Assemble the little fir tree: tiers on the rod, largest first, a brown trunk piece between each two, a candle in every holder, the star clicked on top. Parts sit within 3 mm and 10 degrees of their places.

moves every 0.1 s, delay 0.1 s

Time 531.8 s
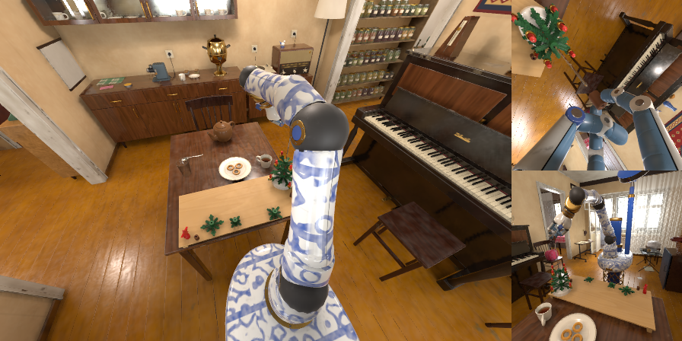C548 R535597400562575522571434526024t500529603i514507646m486506646e525545311 E482547

R500505501
R501509501
R501511500
R501511499
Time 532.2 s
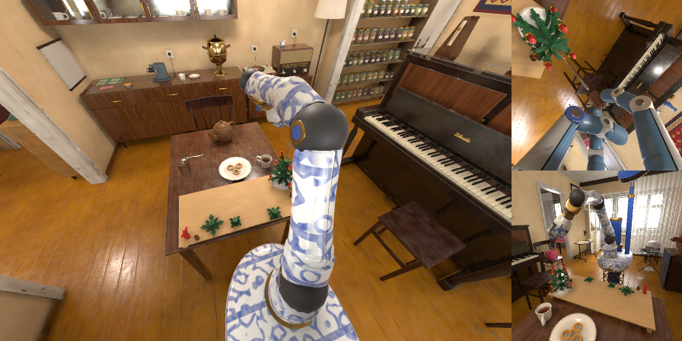C548 R535599400562575522571434525024t500529603i514507646m486506646e525545311 E482547

R500510500
R500509500
R500512500
R500518500
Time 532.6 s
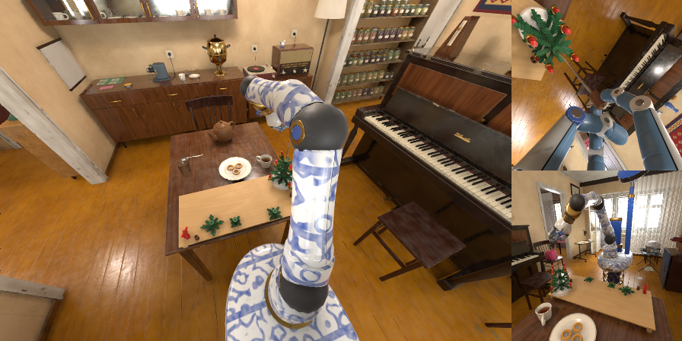C548 R535604400562575522571434525024t500529603i514507646m486506646e526545312 E482547

R500528500
R500537500
R500545500
R500550500
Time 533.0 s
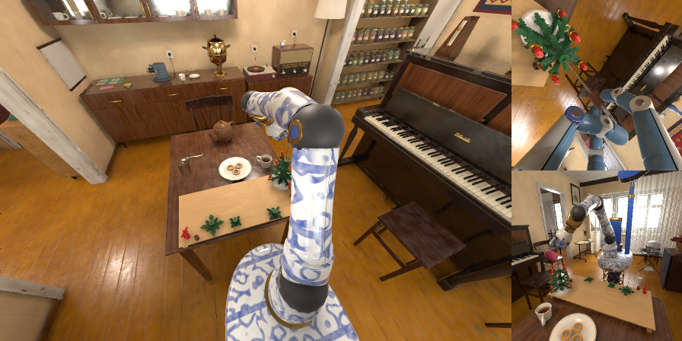C548 R535617400563575522571434525024t500529603i514507646m486506646e525547314 E482547

R500548500e503511516
R500543500
R500533500
R500523500i499501501m501502501
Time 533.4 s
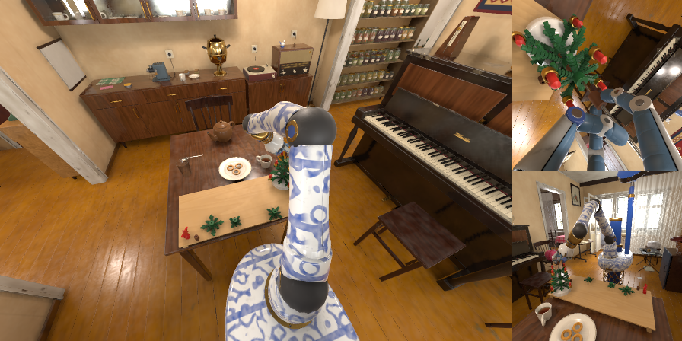C548 R535637400563575522570434525024t500529602i514507646m486506646e526551321 E482547

R500514499i498502501m501504501
R500508499t500499500i497503501m502505501
R500504500i495503499m504504500
Ri493501498m505502499
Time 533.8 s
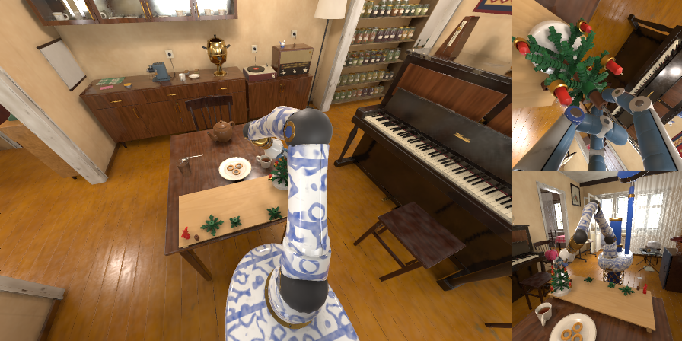C548 R535643400562575522571434525026t500528602i515509648m485510648e525553323 E482547

Ri492499496m507499497
hold
Ri508505500m494503500
Ri510506501m490507501
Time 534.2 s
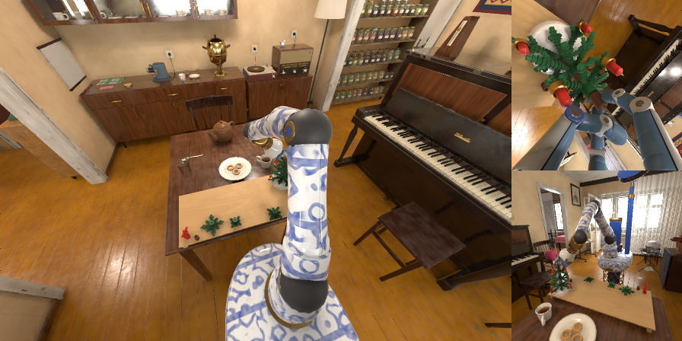C548 R535643400562575522571434525026t500528602i514509647m485510648e525554323 E482547

Ri510507500m489507500
Ri507504500m493504500
Ri502500499m499499499
Ri499498500m502497499
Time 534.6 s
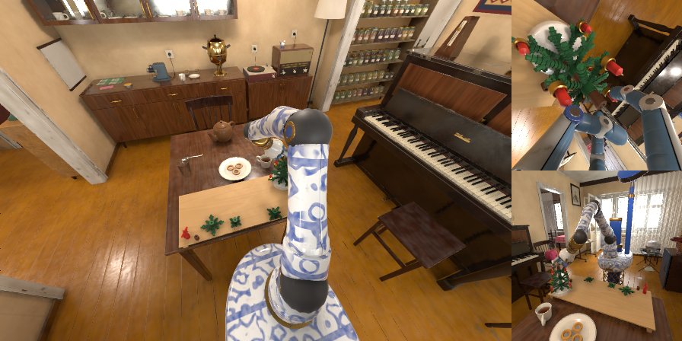C548 R535643400562575522571434525042t500528602i524516647m475516648e525554323 E482547

hold
Ri499498500
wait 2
R496498498
R491495496
R482490493500499500500
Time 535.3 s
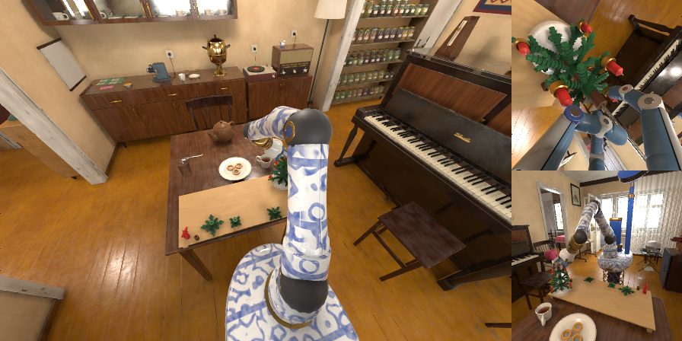C548 R535643400562575522571434526038t500528602i523513647m477514647e525553323 E482547

R474486490500497500500
R465486484500494500500
R459490477500490500500
R458496472499487500500e492487481
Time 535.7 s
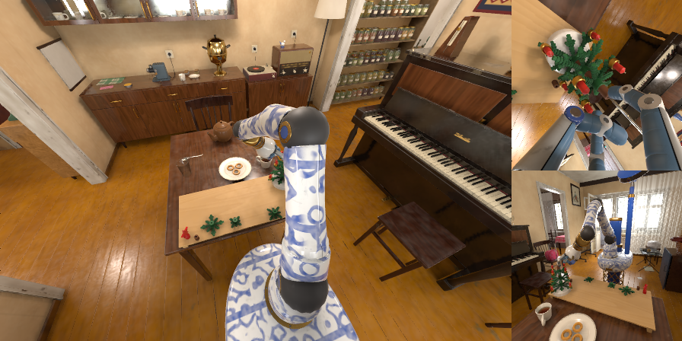C548 R524638396561575525569434529038t500528602i523513647m477514647e521550319 E482547

R458502469499486501500e493489482
R459508467499485501500e492490482
R460512466500483500500e491491483
R462514466500482500500e492493485
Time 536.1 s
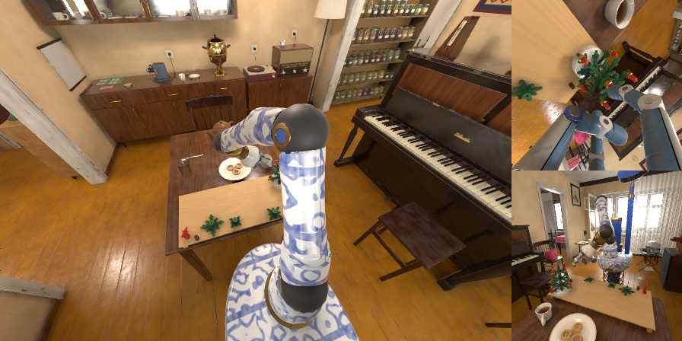C548 R505638383554575537562434543038t500528602i523513647m477514647e517545311 E482547

R465516466499482501500
R466518467498482501500
R467519467499482501500
R467519468499482501500
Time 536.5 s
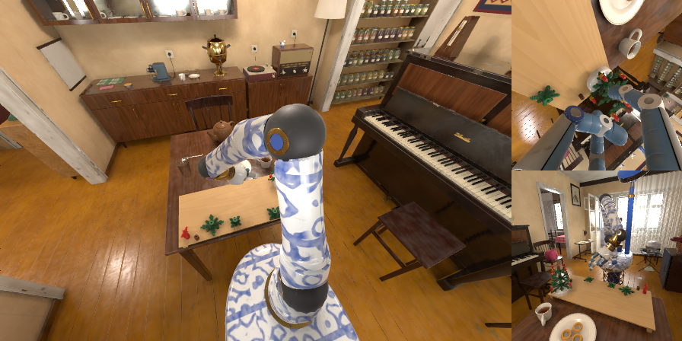C548 R489645369542576550548435558038t500528602i523513647m477514647e513543305 E482547

R467519467499482500500
R467519467499482500500
R466520466499482501500
R466520466499483501500e483508508
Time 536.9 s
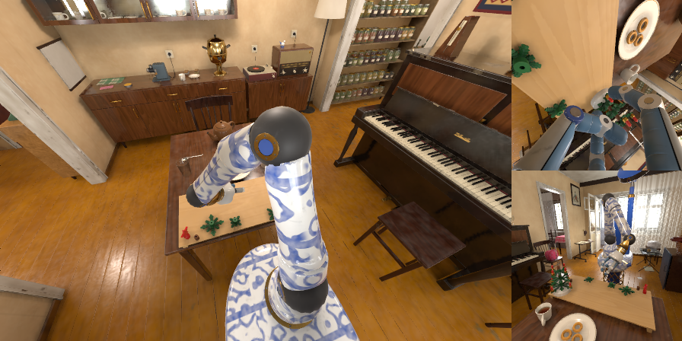C548 R475653355527576559531435569038t500528602i523513647m477514647e507543304 E482547

R465521467499483501500
R466522468499484500500
R467523469499486500500
R473522474500490501500
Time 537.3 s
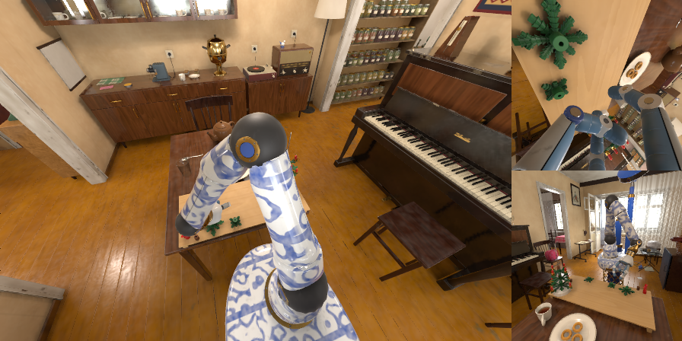C548 R459662341512576564513435575038t500528602i523513647m477514647e498548308 E482547

R480521482500493501500
R489517490
R496513496499498500500
hold
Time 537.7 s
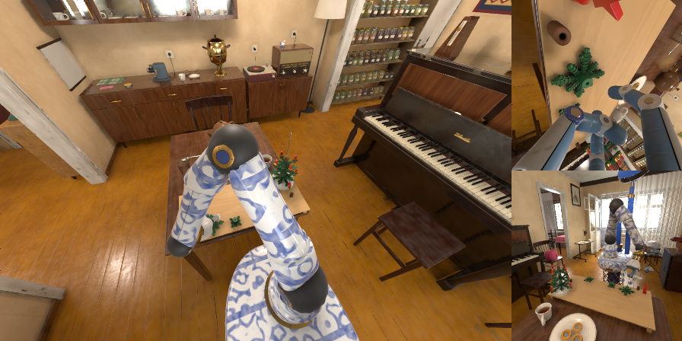C548 R450671333505576564504435576038t500528602i523513647m477514647e487555311 E482547

R501502500
R501500500
hold
R500500500
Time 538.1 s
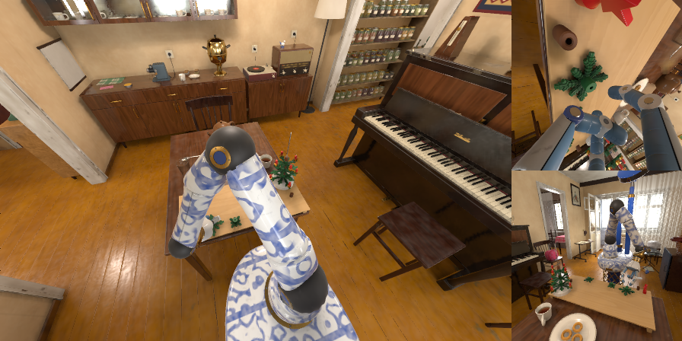C548 R450673333504577564504436577038t500528602i523513647m477514647e486556312 E482547

R500505501
R500511501
R499517501501500501500
R500520501501501501500
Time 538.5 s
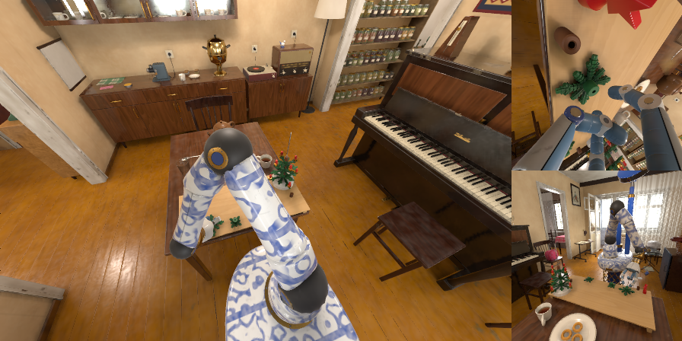C548 R450676333504577564504436577038t500528602i523513647m477514647e485558313 E482547

R500517500
R500511500500500500500
R500505500
hold
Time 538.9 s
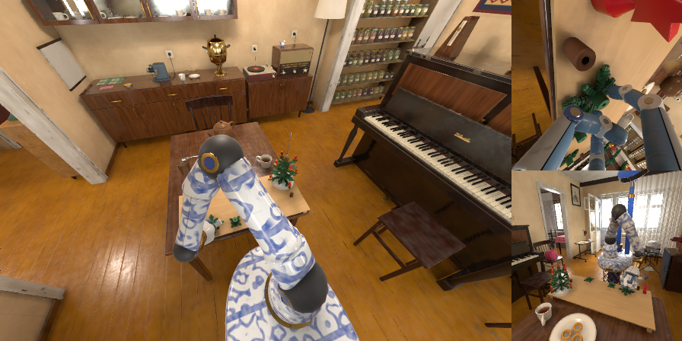C548 R450683333504576564505435576038t500528602i523513647m477514647e480564316 E482547

hold
Ri492495500m508495500
hold
hold
hold
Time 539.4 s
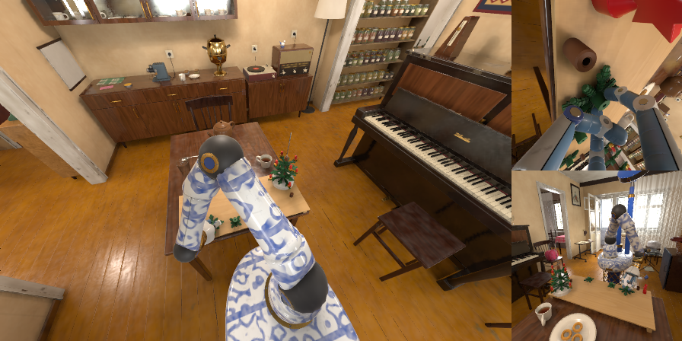C548 R450683333504576564505435576029t500528602i518510647m483510647e480564316 E482547

Ri495499498m503498498
Ri493498497m505497498
Ri492498496m506497497
Ri491498496m508497497
Ri490498496m509497497
Ri490499496m510498496
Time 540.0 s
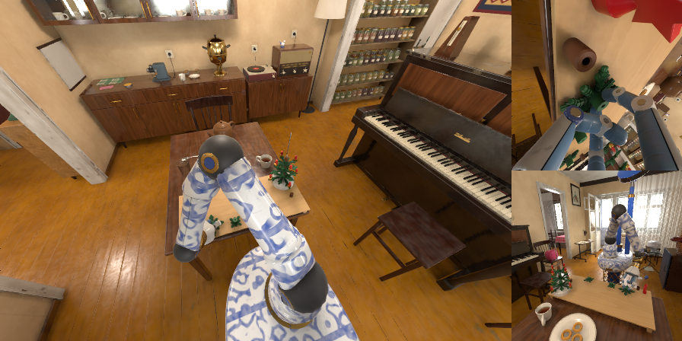C548 R450683333504576564505435576027t500528602i516508646m483508647e480564316 E482547

hold
hold
R500495500
R501489500
R503480502500501500500e515485495
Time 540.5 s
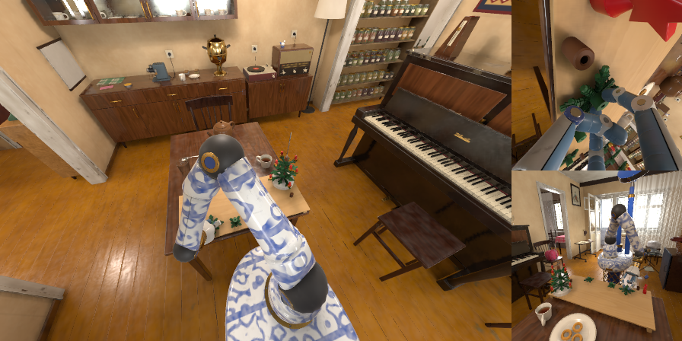C548 R450681333504576564505435576026t500528602i516508646m484508647e481564316 E482547

R507471506500503500500e523478492
R515465513500508500500
R522462518500512500500
R526461521500515500500
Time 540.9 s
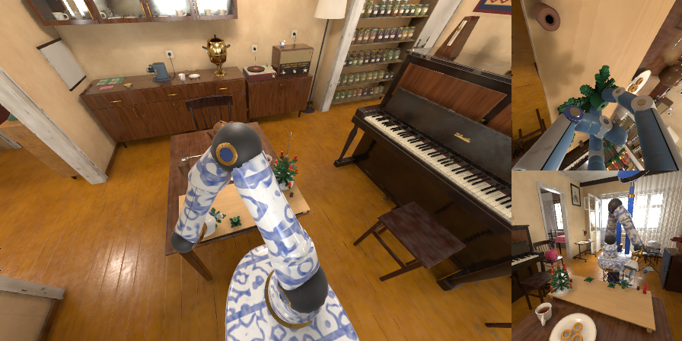C548 R454669337509577564511436576026t500528602i516508646m484508647e490554312 E482547

R528462523500517499500
R529464524500518499500
R528466525500518499500
R528468525501519500500
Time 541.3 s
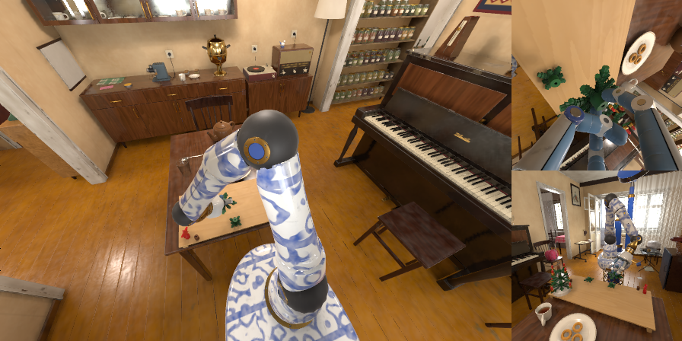C548 R467653347524577560529436571026t500528602i515508646m484508647e503544303 E482547

R527469524501519500500
R526470523500519499500
R525471522500518499500
R525471523501518499500
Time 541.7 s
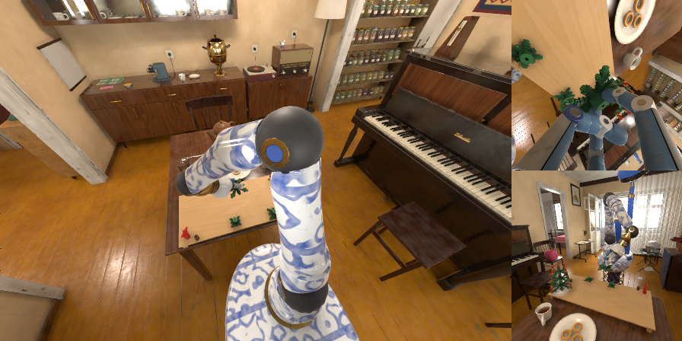C548 R479640356539577551547436561026t500528602i515508646m484508647e510540298 E482547

R525471522501519499500
R525472522500519499500e508501508
R525472523500518500500
R526472523501518500500
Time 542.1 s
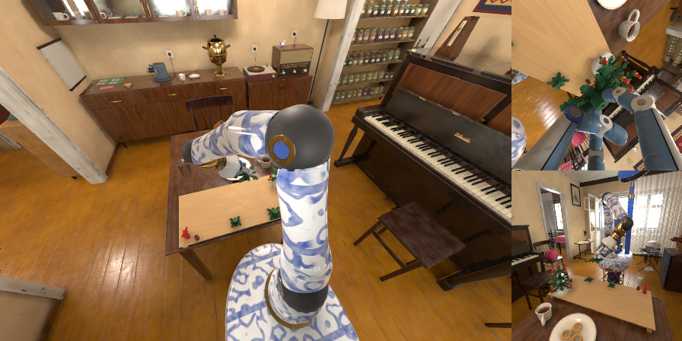C548 R490628365552577538562436545026t500528602i515508646m484508647e514540298 E482547

R526471523501518499500
R526471524500518499500
R527471525500518499500
R530470526501518499500
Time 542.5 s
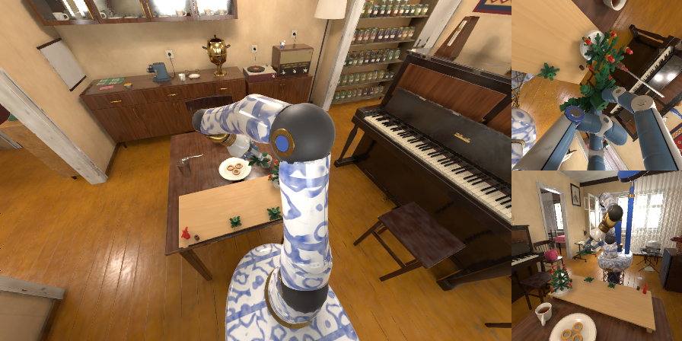C548 R501615375560577523572436527026t500528602i515508646m484508647e516541303 E482547

R532470527501518499500
R533471528500518499500
R535473530500517498500
R537477531501515498500e504521531
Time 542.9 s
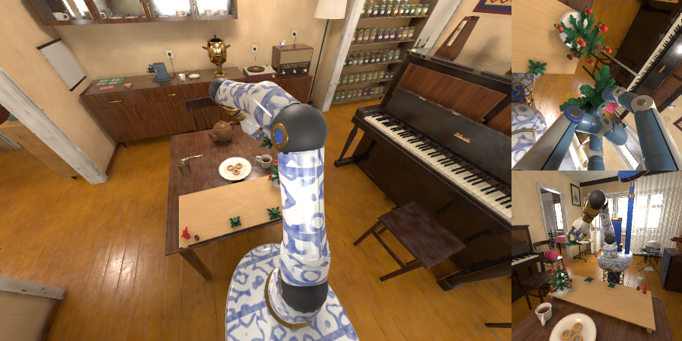C548 R515602386564577506576436507026t500528602i515508646m484508647e517545312 E482547

R537482530501513499500e505523531
R533490527500509499500e504521527
R528497523500505498500e503518521
R520501516501502498500
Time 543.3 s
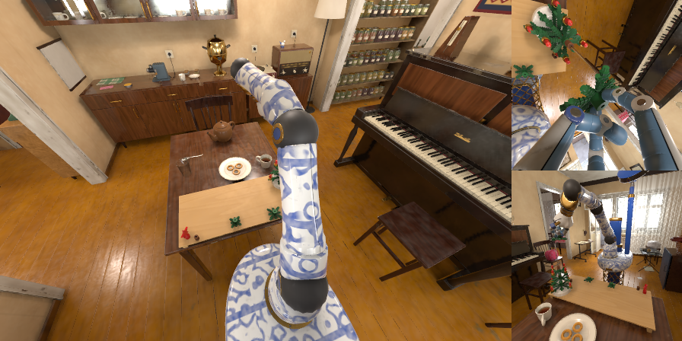C548 R530596397564577495576436494026t500528602i515508646m484508647e519555324 E482547

R512501510
R505500505
hold
hold
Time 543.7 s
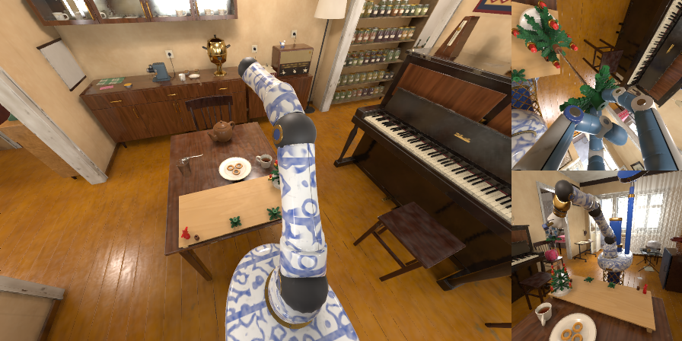C548 R535596401565576494576435493026t500528602i515508646m484508647e520558328 E482547

hold
hold
R499505500499499500500
R499510500498499500500
R499512500498500501500
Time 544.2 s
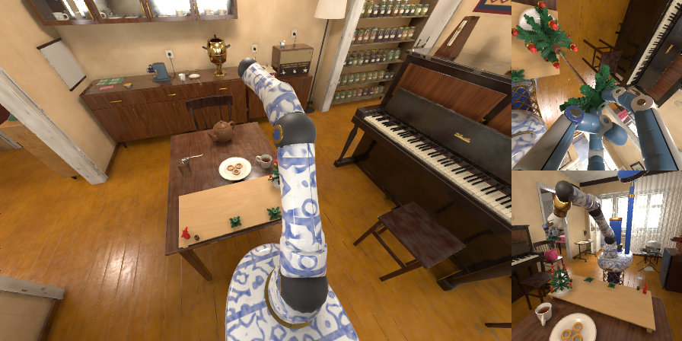C548 R534597401565576495575435494026t500528602i515508646m484508647e520558328 E482547

R500511500
R500510500
R500510500
R500515500
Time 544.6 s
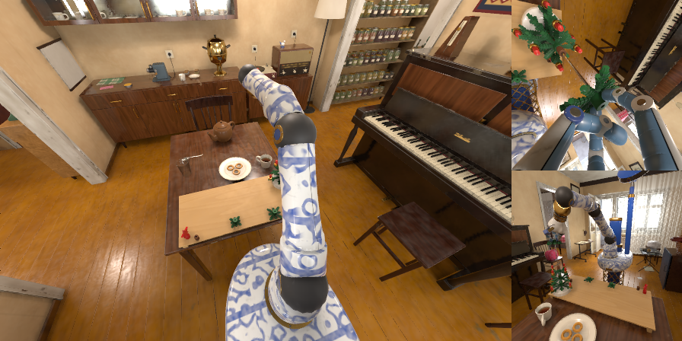C548 R534602401565576493576435495026t500528602i515508646m484508647e520559329 E482547

R500523499
R500535500
R500544500
R499548500e505508508
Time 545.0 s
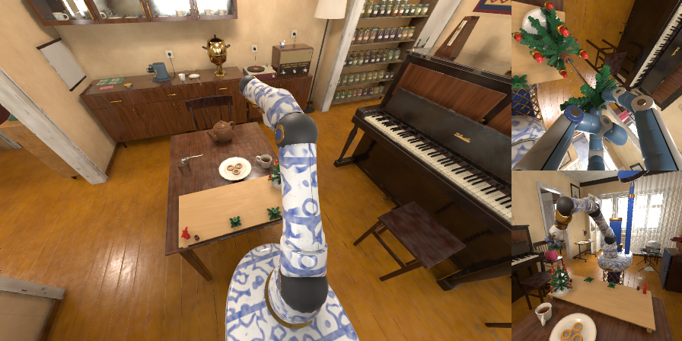C548 R534612401565576493576435495026t500528602i515508646m484508647e521559329 E482547

R499546500
R499537500
R499527500
R500516500
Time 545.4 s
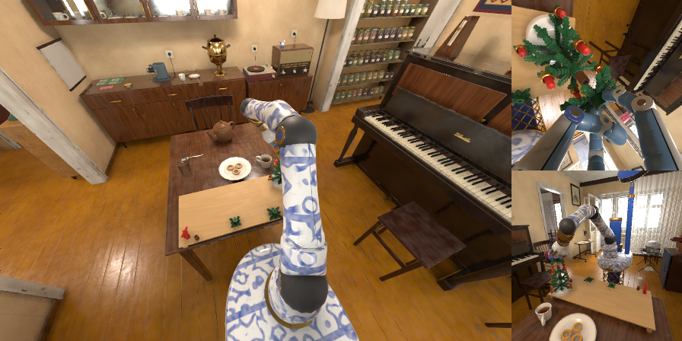C548 R534631401565576493576435495026t500528602i515509646m484508647e522563332 E482547

R500509500
R499504499
hold
hold
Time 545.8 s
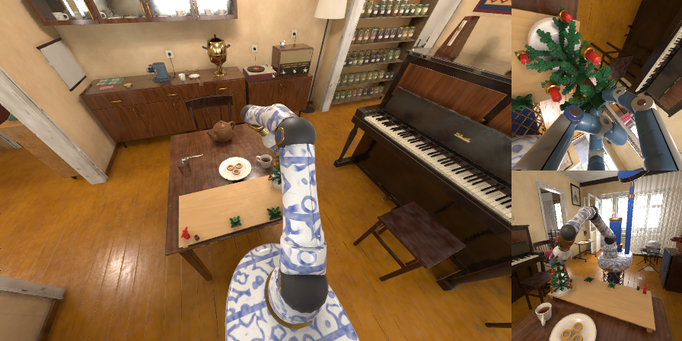C548 R534636401565576493576435495026t500528602i515509646m484508647e522564333 E482547

Ri506503500m494503500
Ri510506500m490506500
Ri509505499m491505499
Ri506503500m495503500
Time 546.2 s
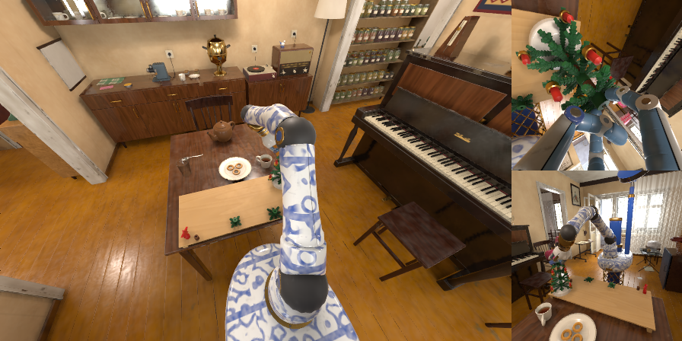C548 R534636401564576493576435495035t500528602i521512646m478512647e522564333 E482547

Ri500500501m501500500
Ri497499501m503499501
Rm503499500
Ri498499500
hold
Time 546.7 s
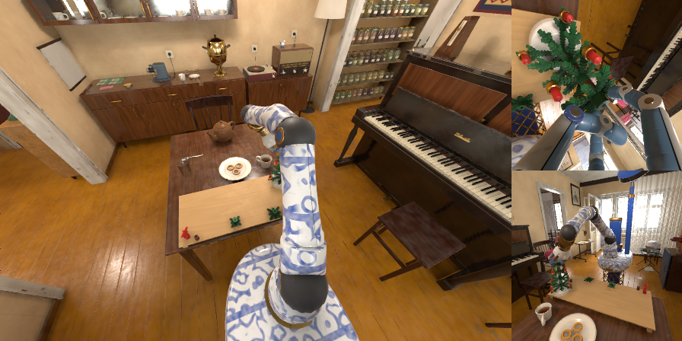C548 R534636401564576493576435495036t500528602i522513647m478512647e522564333 E482547

hold
R498495500
R495490500
R492482498499498500500
R490477494499496501500
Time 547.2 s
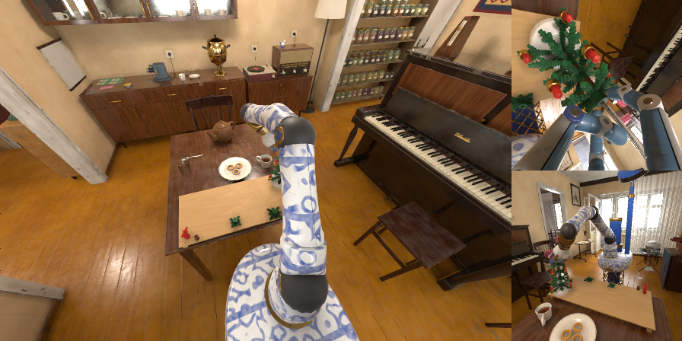C548 R533634401564576493576435495036t500528602i522513647m478512646e522563333 E482547

R491476483500492503500
R495480472500487504500
R499485466500484505500e515463455
R502490465499483506500
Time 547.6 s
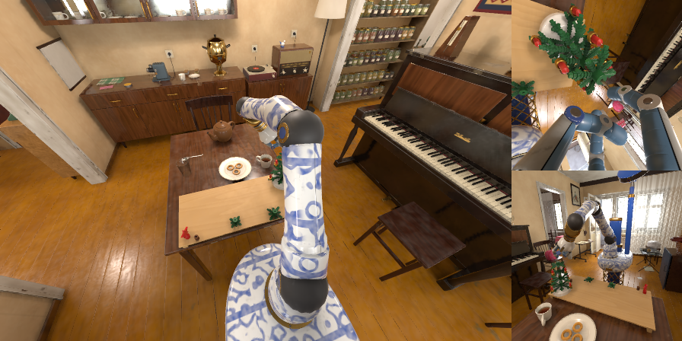C548 R530625395562578501578438505036t500528602i522513647m478512646e523553323 E482547

R503494466498483506500
R504496467498483506500
R505498469498483506500
R506501471497483506500
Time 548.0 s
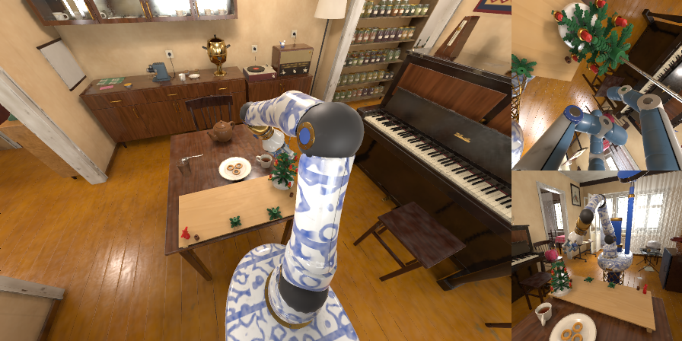C548 R530622380554583515579444526036t500528602i522513647m478512646e527540302 E482547

R507505473497483505500
R507509476497483505500
R508514480496483505500
R509518486496483505500
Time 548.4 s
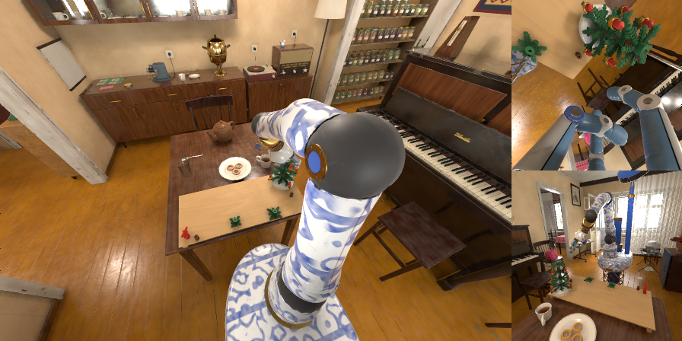C548 R533625369542587525573451548036t500528602i522513647m478512646e525534282 E482547

R510521491496483505500
R510522495496483505500
R509523499496482504500
R508524502495482504500
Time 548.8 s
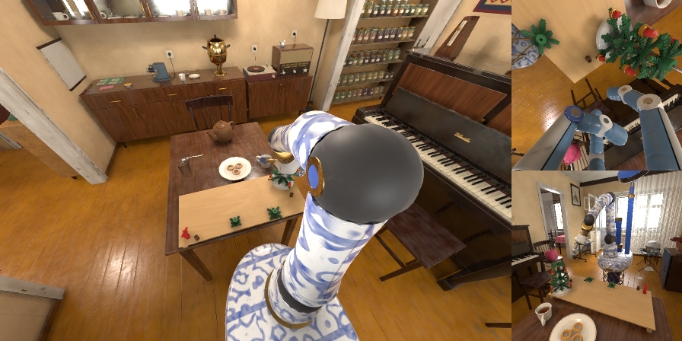C548 R536634364529591529561459568036t500528602i522513647m478512646e524534277 E482547

R508524504495482504500
R509524506495482503500
R509524507495482503500
R508525507495483503500
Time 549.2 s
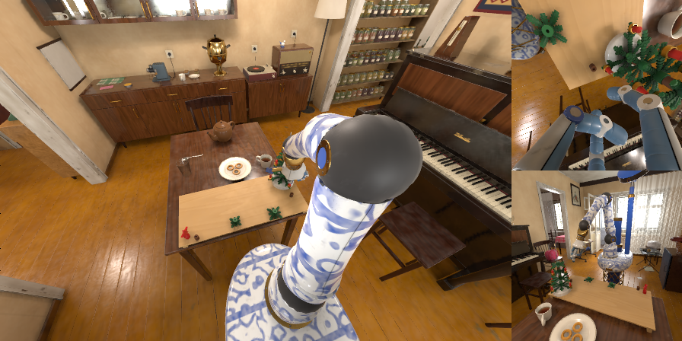C548 R539644366516595528542468585036t500528602i522513647m478512646e529535284 E482547

R508526508495483502500
R508528508495482501500e528512528
R508530509495482501500
R509531509495483501500
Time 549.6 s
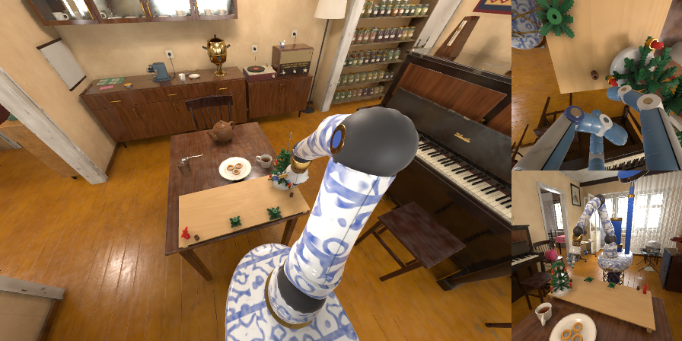C548 R543656369506597523520476595036t500528602i522513647m478512646e539539296 E482547

R507530507496486501500
R506528505497489501500
R503521503498493500500
R501514501
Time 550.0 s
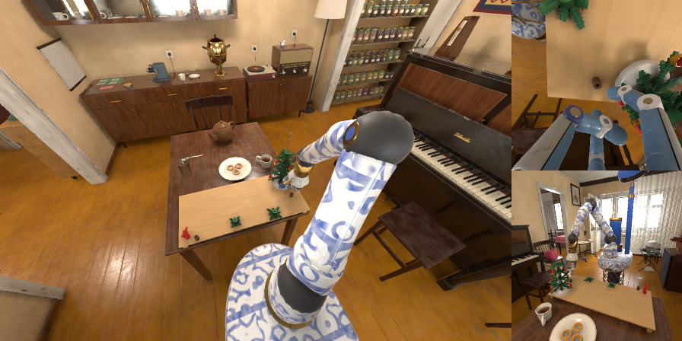C548 R546669372500599517499483599036t500528602i522513647m478512646e549547307 E482547

R500506500
hold
R500500500
hold
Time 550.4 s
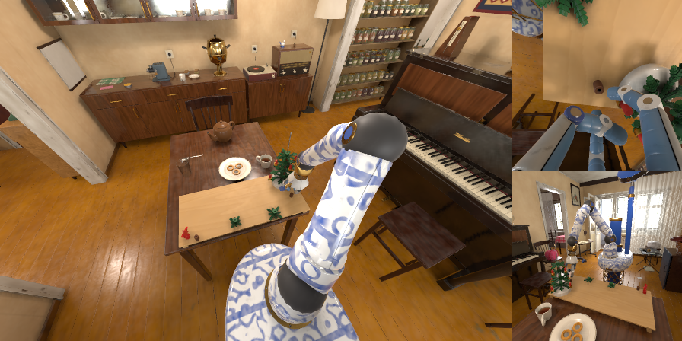C548 R546673372500599516497484599036t500528602i522513647m478512646e550549310 E482547

hold
R500505500
R499511500501501500500
R499517500
R500519500
